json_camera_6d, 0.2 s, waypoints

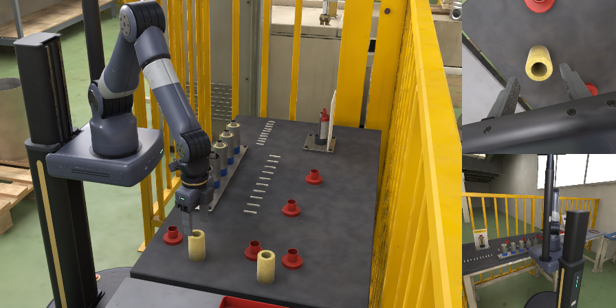R -89 180 1416, 0 89 45, 51 -39 77, 60. Base. Camera 908, 0 -89 -45
{"arm": {"position": [-0.089, 0.180, 1.416], "rotation": [-0.863, -0.228, 0.451, 0.505, -0.391, 0.769], "gripper": 0.060}, "base": [0.000, 0.000, 0.000]}

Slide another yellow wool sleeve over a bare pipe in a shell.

{"arm": {"position": [-0.090, 0.192, 1.424], "rotation": [-0.864, -0.229, 0.449, 0.504, -0.392, 0.769], "gripper": 0.060}, "base": [0.000, 0.000, 0.000]}
